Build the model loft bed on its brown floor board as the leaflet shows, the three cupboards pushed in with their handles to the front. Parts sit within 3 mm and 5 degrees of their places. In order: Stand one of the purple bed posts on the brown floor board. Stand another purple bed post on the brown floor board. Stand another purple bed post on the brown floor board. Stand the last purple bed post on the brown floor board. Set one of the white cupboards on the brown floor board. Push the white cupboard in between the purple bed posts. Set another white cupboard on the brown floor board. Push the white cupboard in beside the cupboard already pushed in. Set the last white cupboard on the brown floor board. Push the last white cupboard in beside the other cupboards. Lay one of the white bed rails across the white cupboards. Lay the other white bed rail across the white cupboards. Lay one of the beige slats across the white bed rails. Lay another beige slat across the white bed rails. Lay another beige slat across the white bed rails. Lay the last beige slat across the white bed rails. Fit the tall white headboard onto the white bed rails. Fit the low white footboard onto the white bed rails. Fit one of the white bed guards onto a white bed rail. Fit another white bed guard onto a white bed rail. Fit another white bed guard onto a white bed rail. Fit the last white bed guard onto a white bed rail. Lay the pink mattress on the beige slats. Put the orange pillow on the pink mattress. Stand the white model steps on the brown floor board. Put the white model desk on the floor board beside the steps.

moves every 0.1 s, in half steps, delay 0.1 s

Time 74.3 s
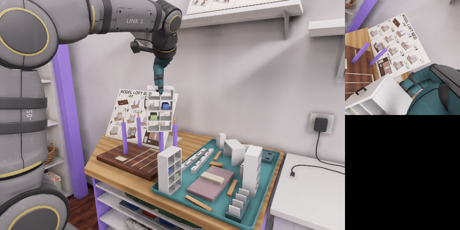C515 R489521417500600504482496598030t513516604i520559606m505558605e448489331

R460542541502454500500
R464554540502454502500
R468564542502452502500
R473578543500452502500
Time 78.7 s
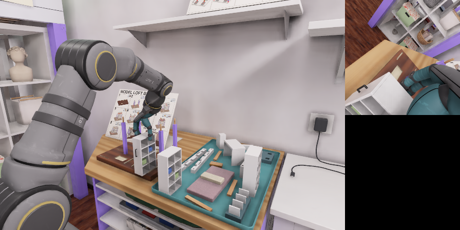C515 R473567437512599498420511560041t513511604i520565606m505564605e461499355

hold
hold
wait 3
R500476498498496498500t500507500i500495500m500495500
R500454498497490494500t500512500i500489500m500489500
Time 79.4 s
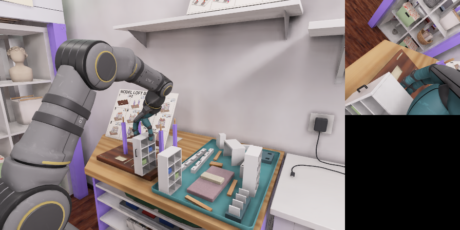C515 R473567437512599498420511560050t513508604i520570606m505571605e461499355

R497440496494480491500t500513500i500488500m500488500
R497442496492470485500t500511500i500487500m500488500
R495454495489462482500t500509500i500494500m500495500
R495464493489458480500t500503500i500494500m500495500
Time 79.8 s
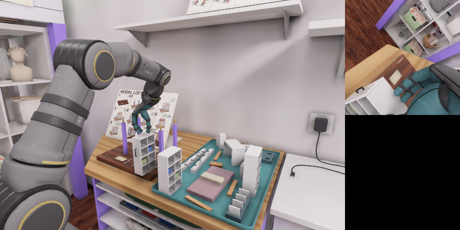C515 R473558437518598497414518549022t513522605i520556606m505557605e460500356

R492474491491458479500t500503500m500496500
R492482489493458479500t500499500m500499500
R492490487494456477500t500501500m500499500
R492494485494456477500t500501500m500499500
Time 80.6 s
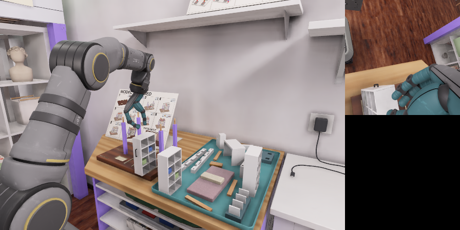C515 R471553433544590506410544500014t513526605i520552606m505552605e455499357

R491500483502458477500
R491500483502458477500
R491502483504458477500
R493504483504458477500
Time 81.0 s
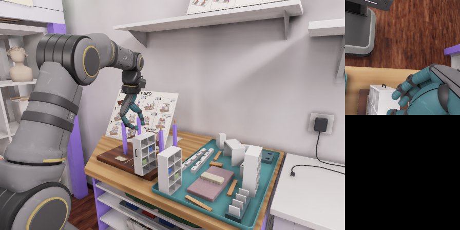C515 R469553431553583519420556479014t513526605i520552606m505552605e452496352

R493508481506456477500
R491514479509456478500
R490522475511456480500
R490530473511458480500
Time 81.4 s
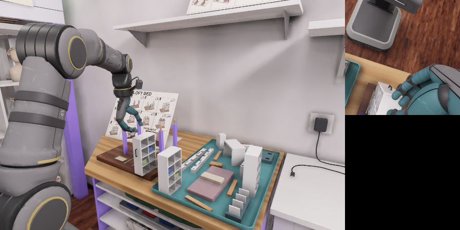C515 R468555428556574537436567463014t513526605i520552606m505552605e448492345

R489538471511458480500
R487548470513458482500
R487564468514458484500
R489582469514460484500
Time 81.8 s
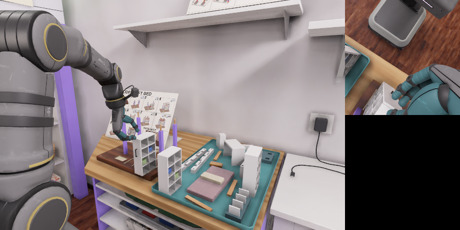C515 R466560425554565553452576455014t513526605i520552606m505552605e445490338

R493604479510472488500
R496618488505484493500
R497614494
R500596500
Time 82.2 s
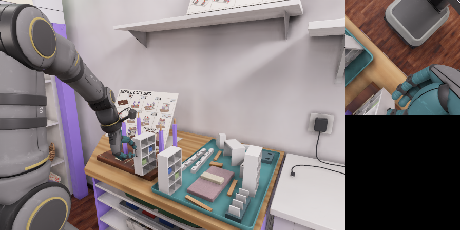C515 R464579421547557567467582453014t513526605i520552606m505552605e445490338

R508560509
R518530521
R528508534
R533500543
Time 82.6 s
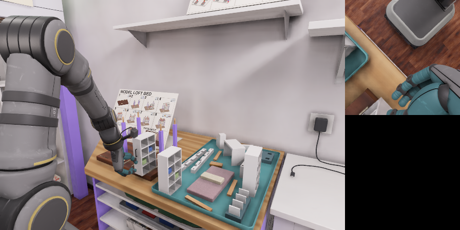C515 R465589422547557567468582453014t513526605i520552606m505552605e447492344

R539498550
R542500556
R542500560t499500500
R544500560
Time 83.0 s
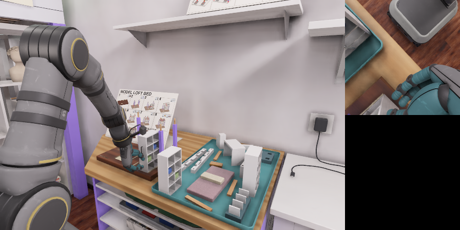C515 R472589432547558567467582452013t513526605i520552606m505552605e452496352

R544498560
R544498558
R537498551
R531500542
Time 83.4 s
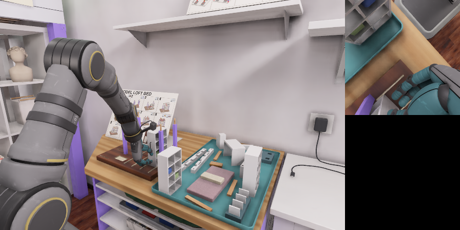C515 R478589441547558567467582452013t513526604i520552606m505552605e455499358

R523500529
R515500518
R505498505
R497498496
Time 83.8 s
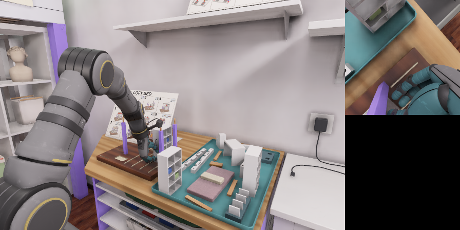C515 R482589447547558567467582452013t512527604i520552606m505552605e458503362

R497500492
R497500494
hold
hold
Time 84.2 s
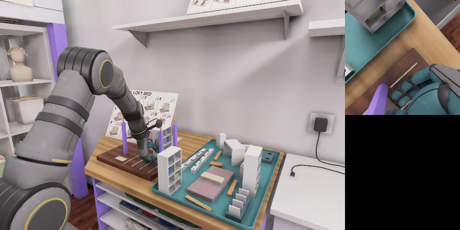C515 R482589446547557567467582453013t512526604i520552606m505552605e457502361

R493480483502506502500t500497500i500503500m500502500
R487462468502512502500t500492500i500508500m500508500
R485442460505524503500t500487500i500513500m500513500
R491434459507536505500t500484500i500516500m500516500
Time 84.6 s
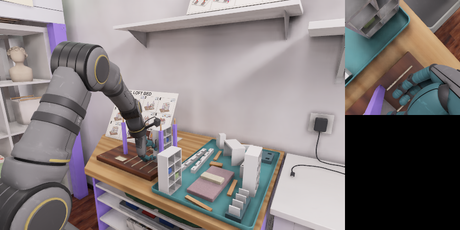C515 R480584442550557565464582456027t512520605i520559606m505559605e455499357

R498430464507544505500m500512500
R502430463507548507500
R504430465507548507500
R505430467509548507500
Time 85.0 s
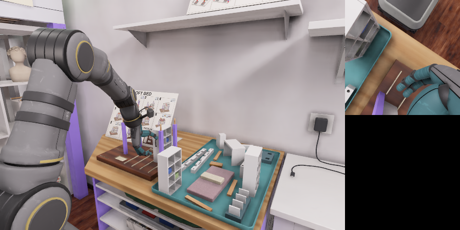C515 R480572435564556552451582471050t512508605i520571606m505571605e451494349

R505432467509548505500
R507436468509548505500
R511442468509548505500
R513448469511548506500
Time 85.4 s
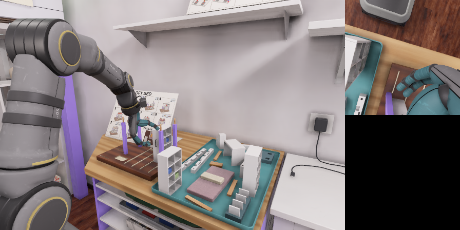C515 R481562430574556538444582488051t512508605i520571606m505571605e449492345

R514456471511546504500
R516460473511546504500
R518466473511546504500
R520470472513548504500
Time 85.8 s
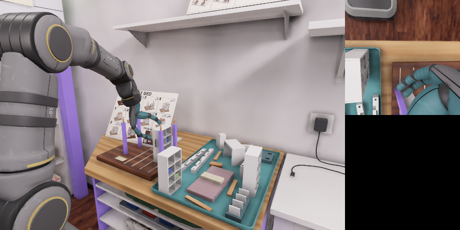C515 R483555424580556520441580510051t512508605i520571606m505571605e447491341

R522474472513548504500
R524478474513548504500
R526482475513548504500
R526486475513546504500
